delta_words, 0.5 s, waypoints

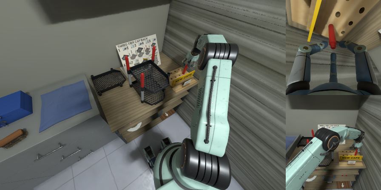R 408 549 725, 9 94 34, -51 -25 82, 35, tips 0 -25 147, 22 13 147, -22 13 147. Base. Camera 691, 0 82 57, 100 0 0

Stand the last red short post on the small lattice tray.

R down 32 away 2 tipaway 0 close 4t500501501i498499500m502498500
